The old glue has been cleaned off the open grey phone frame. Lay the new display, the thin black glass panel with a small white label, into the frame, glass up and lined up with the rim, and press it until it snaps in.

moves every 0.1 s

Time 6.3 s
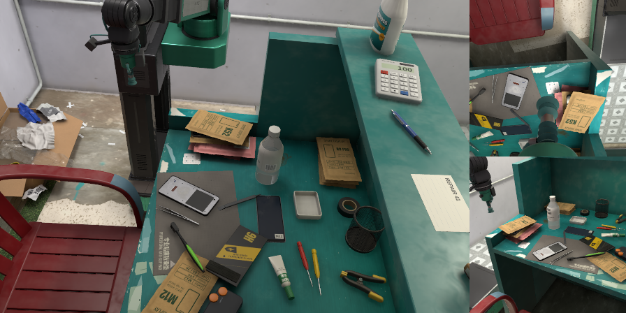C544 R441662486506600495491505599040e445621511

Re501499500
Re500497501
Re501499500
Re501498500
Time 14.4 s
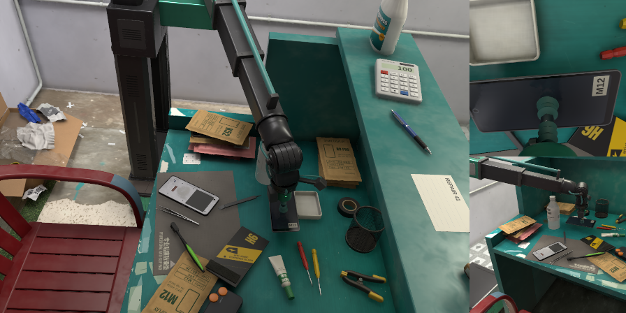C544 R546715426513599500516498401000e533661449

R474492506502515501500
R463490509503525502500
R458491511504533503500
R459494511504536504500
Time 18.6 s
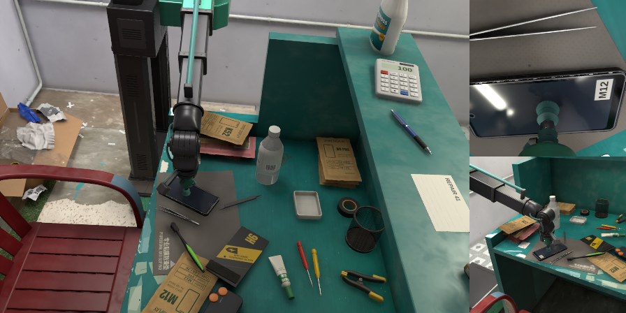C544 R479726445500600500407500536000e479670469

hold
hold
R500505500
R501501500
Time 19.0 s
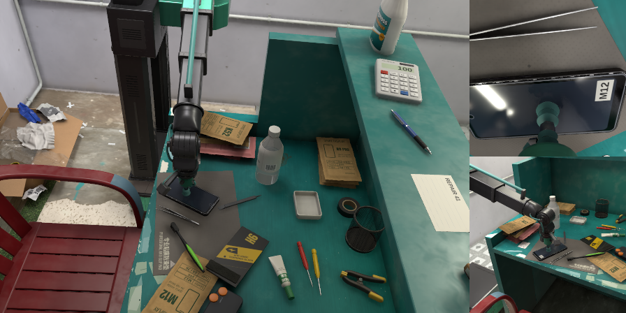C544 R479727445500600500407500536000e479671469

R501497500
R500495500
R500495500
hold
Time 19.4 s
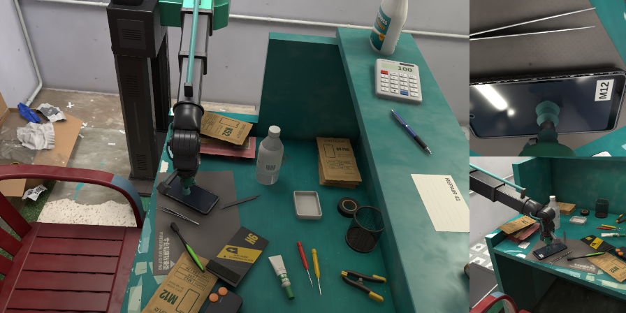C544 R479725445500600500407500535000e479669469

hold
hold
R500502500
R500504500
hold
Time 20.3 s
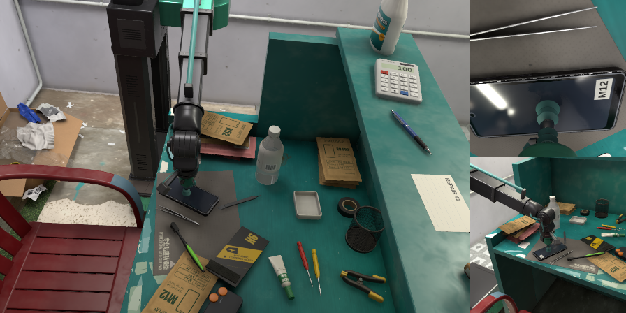C544 R479726445500600500407500536040e480670469

hold
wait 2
R500501500
R500499500
R500493501
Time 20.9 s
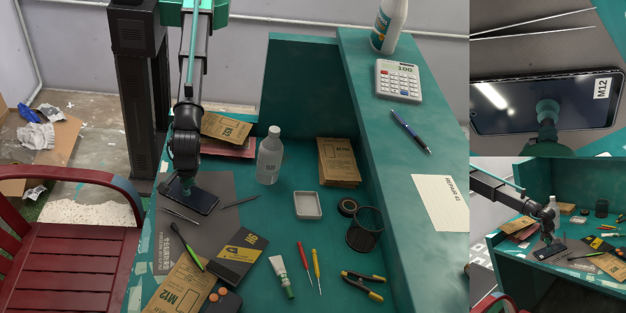C544 R479725445500600500407500536040e480670469

R500485501499500500500
R500476502495500500500
R500468503489500500500
R500467505485500500500
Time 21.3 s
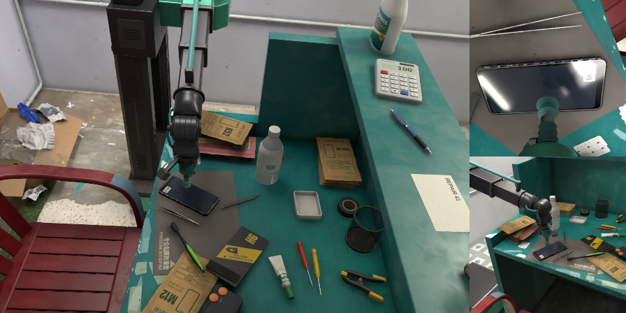C544 R479715446500599490407503536040e480662473

R500469507483500500500
R500471508483500499500
R500472509484500499500
R500472510486500500500
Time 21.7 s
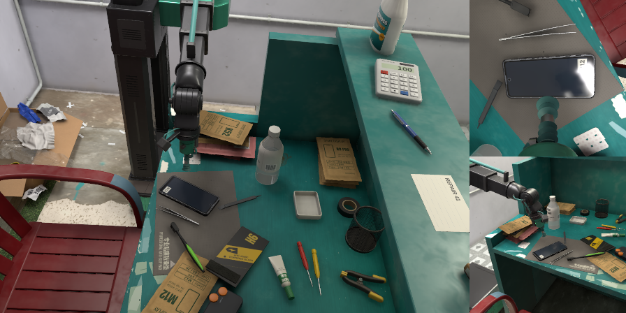C544 R479704449500595469407511534040e480652488

R500477509489500500500
R500486505
hold
hold
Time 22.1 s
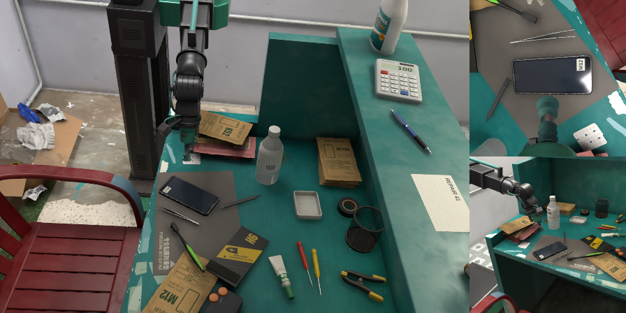C544 R479698451500592460407514533040e480648495

hold
hold
hold
hold
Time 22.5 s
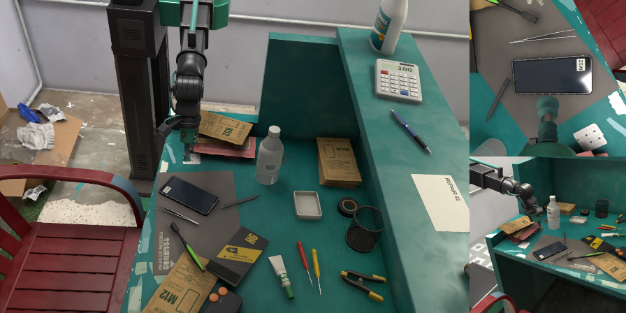C544 R479698451500592460407514533040e480648495

hold
hold
hold
hold
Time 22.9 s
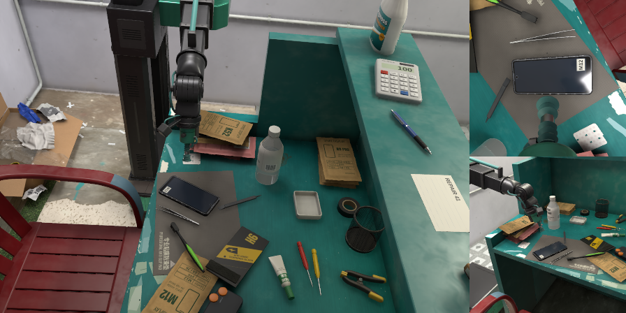C544 R479698451500592460407514533040e480648495

done
